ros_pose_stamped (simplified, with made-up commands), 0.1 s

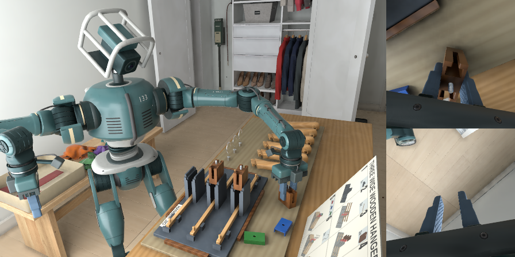R 384 -357 170, 1 -1 -100, 100 0 1, 26. L 567 390 44, 0 0 -100, 10 100 0, 27. Base. Camera 1189 -259 678, -82 40 -40, 46 89 -6
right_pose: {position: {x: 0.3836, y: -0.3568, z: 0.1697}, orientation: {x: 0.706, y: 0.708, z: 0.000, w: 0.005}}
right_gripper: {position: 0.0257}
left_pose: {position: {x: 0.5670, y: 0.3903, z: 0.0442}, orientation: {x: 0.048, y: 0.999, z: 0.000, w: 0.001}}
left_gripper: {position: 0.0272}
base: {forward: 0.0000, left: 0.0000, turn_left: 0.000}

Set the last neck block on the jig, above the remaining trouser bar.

right_pose: {position: {x: 0.3835, y: -0.3567, z: 0.1694}, orientation: {x: 0.706, y: 0.708, z: 0.000, w: 0.005}}
left_pose: {position: {x: 0.5670, y: 0.3903, z: 0.0532}, orientation: {x: 0.048, y: 0.999, z: 0.000, w: 0.000}}
left_gripper: {position: 0.0000}
base: {forward: 0.0000, left: 0.0001, turn_left: 0.000}
